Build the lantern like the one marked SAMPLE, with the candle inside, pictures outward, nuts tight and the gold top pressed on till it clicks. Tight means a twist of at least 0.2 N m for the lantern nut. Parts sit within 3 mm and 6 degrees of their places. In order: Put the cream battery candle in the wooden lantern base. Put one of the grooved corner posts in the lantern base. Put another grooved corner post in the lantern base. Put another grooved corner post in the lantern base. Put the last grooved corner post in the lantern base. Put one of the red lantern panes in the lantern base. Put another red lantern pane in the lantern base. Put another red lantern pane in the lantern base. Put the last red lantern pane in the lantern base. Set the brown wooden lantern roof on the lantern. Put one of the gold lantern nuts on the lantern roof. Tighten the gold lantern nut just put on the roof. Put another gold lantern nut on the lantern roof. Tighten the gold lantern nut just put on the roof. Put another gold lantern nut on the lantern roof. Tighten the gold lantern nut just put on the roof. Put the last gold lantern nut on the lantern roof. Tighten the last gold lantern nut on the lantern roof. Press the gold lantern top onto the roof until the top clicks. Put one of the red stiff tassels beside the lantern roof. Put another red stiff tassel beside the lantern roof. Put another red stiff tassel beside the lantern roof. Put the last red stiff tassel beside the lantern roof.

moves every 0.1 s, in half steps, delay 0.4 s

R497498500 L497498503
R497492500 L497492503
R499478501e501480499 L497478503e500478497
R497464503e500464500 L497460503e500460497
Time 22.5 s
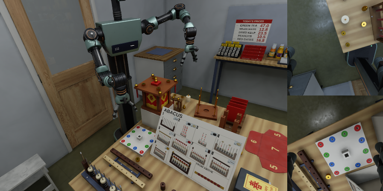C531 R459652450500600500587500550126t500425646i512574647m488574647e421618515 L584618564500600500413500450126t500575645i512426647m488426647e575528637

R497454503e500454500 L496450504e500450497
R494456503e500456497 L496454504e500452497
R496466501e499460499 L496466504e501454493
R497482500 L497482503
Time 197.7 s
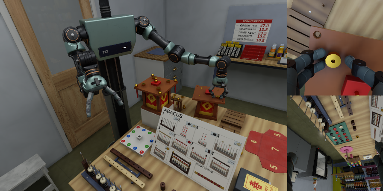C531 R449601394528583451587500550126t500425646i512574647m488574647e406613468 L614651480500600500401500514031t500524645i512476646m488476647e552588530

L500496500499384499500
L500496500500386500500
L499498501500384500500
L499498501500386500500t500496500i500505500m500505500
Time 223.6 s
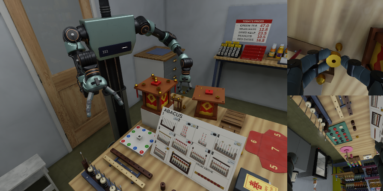C531 R449601394528582451587500550126t500425646i512574647m488574647e406613467 L570662526495600492593501464015t500517645i512485647m488484646e548577601

L613474466497474500500
L616486466496474499500
L613496466496474499500
L612498468497474497500
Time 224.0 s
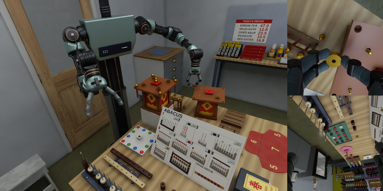C531 R449601394528582451587500550126t500425646i512574647m488574647e406613467 L587647519497600492598502481015t500517645i512485647m488484646e558567595

L596500472497478497500
L576502478499482496500
L551510486500488497500
L527514493500494497500
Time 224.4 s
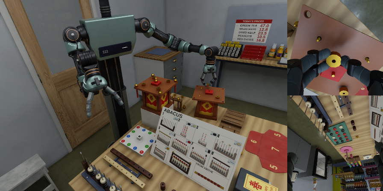C531 R450601394528583451587500550126t500425646i512574647m488574647e406613467 L612644512498599489600502500015t500517645i512485647m488484646e557583579

L511510500
L501502501
Li500508497m500507497
L496498501501500499500
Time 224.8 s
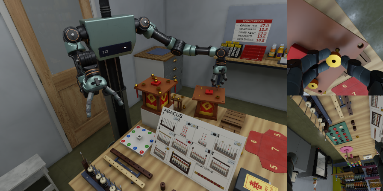C531 R449601394528583451587500550126t500425646i512574647m488574647e406613467 L626646507499599487599502511015t500517645i512485647m488484646e559585559

hold
hold
hold
hold
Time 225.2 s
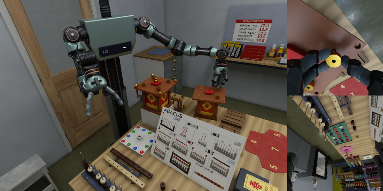C531 R449601394528582451587500550126t500425646i512574647m488574647e406613467 L628647507500599487599501512015t500517645i512485646m488484646e560585557

L497494503
hold
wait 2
L494498500503498500500
L493502499510498501500
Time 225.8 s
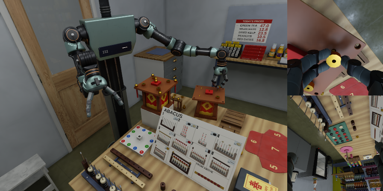C531 R449601394528583451587500550126t500425646i512574647m488574647e406613467 L628647507500599488599501512015t500517645i512485646m488484646e560585557

L493506499513500501500
L494508497508500500500
L496508499
L496506501
L496504504
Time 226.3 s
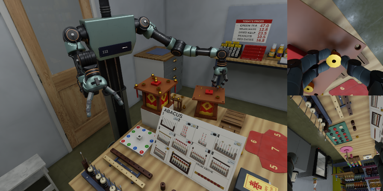C531 R449601394528582451587500550126t500425646i512574647m488574647e406613467 L627647507500600491599501513015t500517645i512485646m488484646e559585555

L497504503
L497504500
L497504500
L496502501
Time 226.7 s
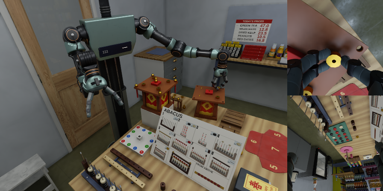C531 R449601394528583451587500550126t500425646i512574647m488574647e406613467 L627649507500600495599501513015t500517645i512485646m488484646e559585552

hold
hold
L497498500507528499500
L497498500511554497500t500493498i500507498m500505499
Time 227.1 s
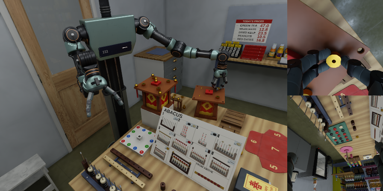C531 R449601394528583451587500550126t500425646i512574647m488574647e406613467 L627651507500600495599501513015t500517645i512485646m488484645e559586551

L497498500508566497500t500498499i500502499m500502499
L497498500504564499500t500501500i500499500m500499500
L497498500500540500500t500502500i500498500m500498500
L497498503500516500500t500503500i500497500m500497500
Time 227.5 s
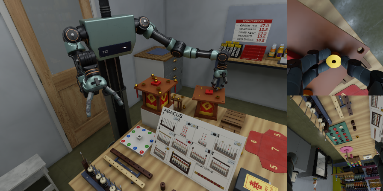C531 R449601394528582451587500550126t500425646i512574647m488574647e406613467 L627651507500600496600500506015t500517645i512485646m488484645e559586550

Lt500504500i500496500m500496500
Lt500505500i500494500m500494501
L497496500m500494501
L497496500500482500500m500497501
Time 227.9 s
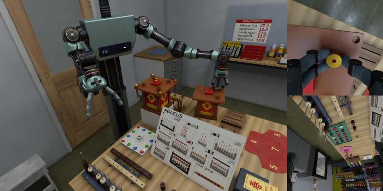C531 R449601394528583451587500550126t500425646i512574647m488574647e406613468 L627651507500600500594500465019t500519645i512483647m488482645e559585548

L496496501500440500500t500501500
L497496503500402500500i500499500
L497496503499388499500
L496496504499386499500
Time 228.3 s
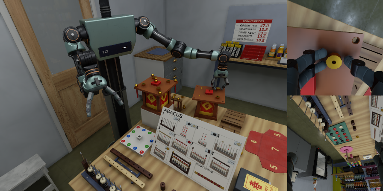C531 R449601394528583451587500550126t500425646i512574647m488574647e406613467 L627651507500600500594500465029t500523645i512478647m488477646e559585548

L496498504500384500500t500501501
L496498504500384500500
L493496501500384500500
L493496501500384500500
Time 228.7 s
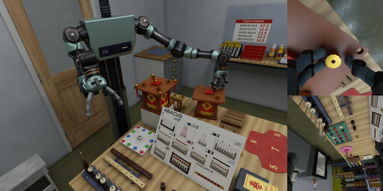C531 R449601394528583451587500550126t500425646i512574647m488574647e406613467 L627651507500600500597500522031t500524645i512476647m488476647e559585548

L494496503500386500500
L494498503500384500500
L494498500500384500500
L494496500500384500500
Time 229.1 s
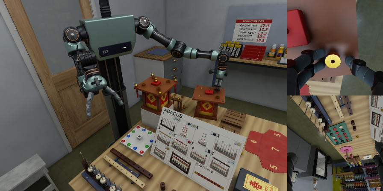C531 R449601394528583451587500550126t500425646i512574647m488574647e406613467 L627651508500600500548500588032t500525646i512476647m488476647e559586549

L494496500500384500500
L494496500499384499500
L494496497499384499500
L496496499500384500500
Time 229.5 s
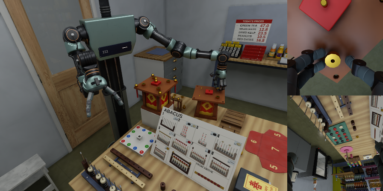C531 R449601394528583451587500550126t500425646i512574647m488574647e406613467 L626651508500600500469500595032t500525646i512476647m488476647e558586549

L497498497500384500500
L497498497500386500500
L497496497500384500500
L497496500500382500500
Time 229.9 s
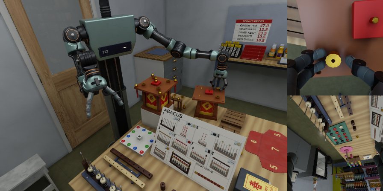C531 R449601394528583451587500550126t500425646i512574647m488574647e406613467 L626651507500600500409500541032t500525646i512476647m488476647e558586550

L497498500500386500500
L499498501500386500500
L500496500501382499500
L500496500501384499500
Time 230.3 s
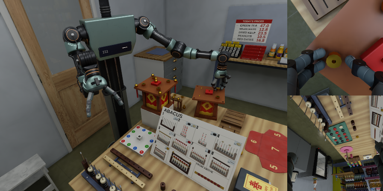C531 R449601394528583451587500550126t500425646i512574647m488574647e406613467 L626651506500600500413500450032t500525646i512476647m488476647e558586549

L499496499500386500500
L499496501499384499500t500494500i500505500m500505500
L500496503500382500500
L499496504500402500500t500494500i500505500m500505500
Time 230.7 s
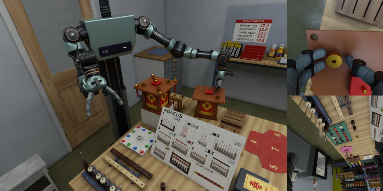C531 R449601394528582451587500550126t500425646i512574647m488574647e406613467 L627651506500600500469500405032t500525646i512476647m488476647e559586548

L499496501500444500500t500494500i500505500m500505500
L496498501i500505500m500505500
Lt500497498i500502499m500502499
Lt500494497i500504498m500505498
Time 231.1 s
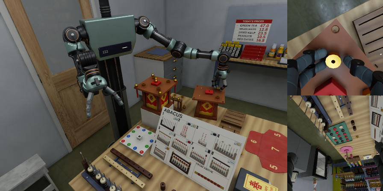C531 R449601394528583451587500550126t500425646i512574647m488574647e406613467 L627651506500600500549500413025t500521646i512479647m488479647e559585548

Lt500492496i500505497m500506497
Li500505498
Lt500492497i500506498m500507498
hold
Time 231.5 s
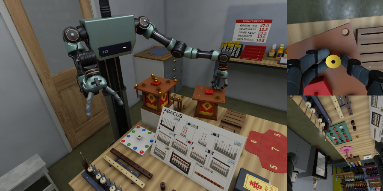C531 R449601394528582451587500550126t500425646i512574647m488574647e406613467 L627651507500600500569500427018t500517646i512483647m488482647e559585547

hold
L494496500500546500500
L493496499500592500500
L493496499499612499500
L493496499499614499500
L493496501500614500500t500492497
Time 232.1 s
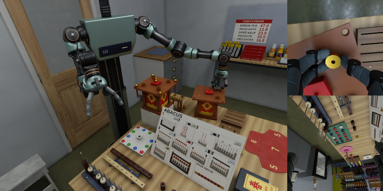C531 R449601394528583451587500550126t500425646i512574647m488574647e406613467 L627651506500600500566500425016t500516645i512484646m488483646e559585547

L493496501500618500500
L493496501500614500500t500491497i500506498m500507498
L494496503500616500500t500492498m500506498
L494496503500616500500i500506499
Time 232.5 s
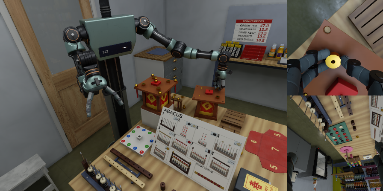C531 R449601394528582451587500550126t500425646i512574647m488574647e406613467 L627651506500600500492500400015t500516645i512484646m488483646e558586548

L496496504499614499500
L496496504499616499500
L496496504500614500500
L497496503500618500500
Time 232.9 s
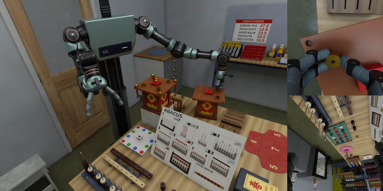C531 R449601394528583451587500550126t500425646i512574647m488574647e406613467 L626651506500600500428500431015t500516645i512484646m488483646e558586548

L499496504500616500500
L499496504500616500500
L500496503500616500500
L500496503500616500500i500506498m500507498
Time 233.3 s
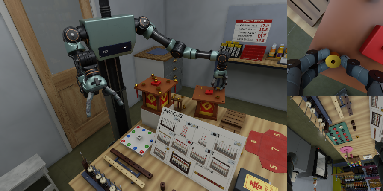C531 R449601394528583451587500550126t500425646i512574647m488574647e406613467 L626651507500600500401500517015t500516645i512484646m488483646e558586549

L499496501500616500500m500506498
L500496500499618499500t500491496m500507498
L500496500499616499500
L500496500500616500500m500506498
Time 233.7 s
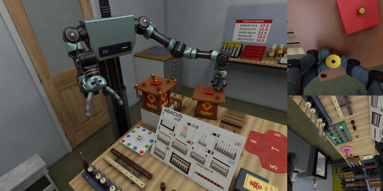C531 R449601394528583451587500550126t500425646i512574647m488574647e406613467 L626651507500600500438500578015t500516646i512484646m488483646e558586549

L500496500501618499500t500490496i500507497m500507497
L499496499501618499500t500492497i500506498
L499496499499616499500t500491496i500507497
L497496497500614500500t500489496i500508497m500508497
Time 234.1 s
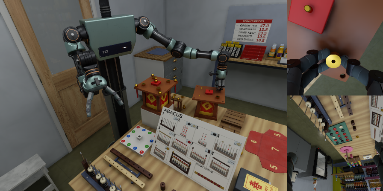C531 R449601394528582451587500550126t500425646i512574647m488574647e406613467 L627651508500600500515500599015t500516645i512484646m488483646e559586549

L497496497500614500500t500491497i500507498m500507498
L497496497500616500500t500497499i500502499m500502499
L497496497500606500500t500501500i500499500m500499500
L496496499500570500500t500502500i500498500m500498500
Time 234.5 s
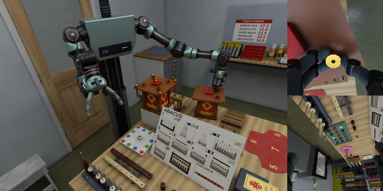C531 R449601394528583451587500550126t500425646i512574647m488574647e406613467 L627651507500600500589500545015t500516645i512484646m488483646e559585548

Lt500504500i500497500m500497500
Lt500504500i500497500m500496500
Lt500507500i500494500m500494500
Li500496500m500496500
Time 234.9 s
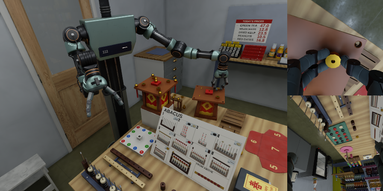C531 R449601394528582451587500550126t500425646i512574647m488574647e406613467 L627651507500600500597500477017t500516645i512482646m488482646e559585547

Li500498500
hold
hold
hold
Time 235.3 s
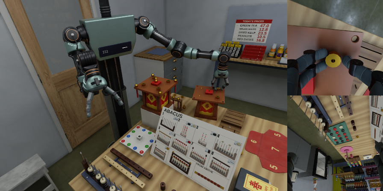C531 R449601394528583451587500550126t500425646i512574647m488574647e406613467 L627651506500600500594500465026t500521646i512478647m488478646e559585547

L496498504500454500500
L497498506500408500500
L497496506499386499500
L496496504499384499500
L494496503500384500500
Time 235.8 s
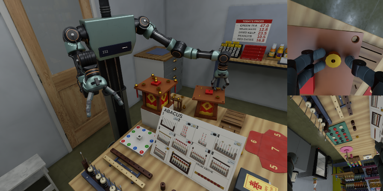C531 R449601394528583451587500550126t500425646i512574647m488574647e406613467 L627651507500600500595500468032t500525646i512476647m488476646e559585547

L494496503500384500500
L494498503500386500500
L494498503500386500500
L493496501500386500500
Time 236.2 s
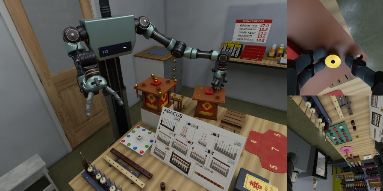C531 R449601394528583451587500550126t500425646i512574647m488574647e406613467 L627651507500600500589500546032t500525646i512476647m488476646e559586549

L493496501500386500500
L493496501500386500500
L494496500500386500500
L494498500500384500500
